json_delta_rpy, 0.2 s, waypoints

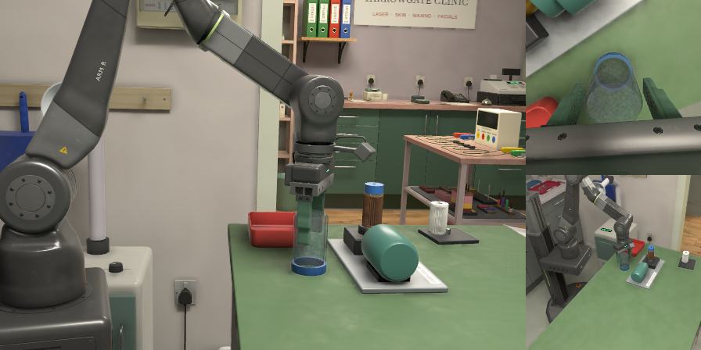R 500 -111 69, 0 0 -100, -59 -81 0, 71. Camera 136 -1023 352, 28 94 -19, 96 -28 3

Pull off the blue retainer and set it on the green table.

{"arm": {"position": {"x": -1.0, "y": -0.1, "z": 9.3}, "rotation": {"roll": 0.0, "pitch": -0.1, "yaw": 0.0}}}
